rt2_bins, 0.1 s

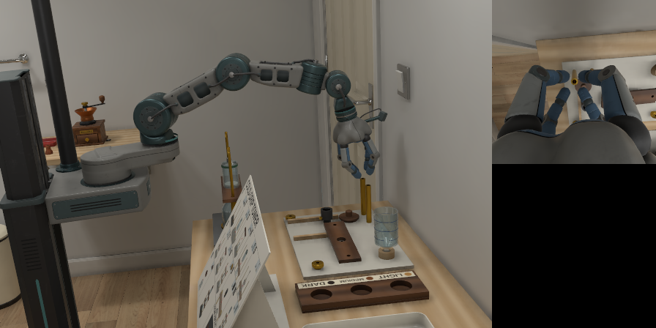R 782 -149 150, 23 -5 -97, -82 -55 -17, 29, tips 0 -24 157, 24 0 157, 0 24 158, -24 0 157. Base. Camera 177 -1686 692, 16 94 -29, 98 -20 -8

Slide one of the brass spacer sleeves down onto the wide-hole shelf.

0 128 127 122 128 128 128 209 128 128 128 128 128 128 128 128 128 128 128 128 128 128 128
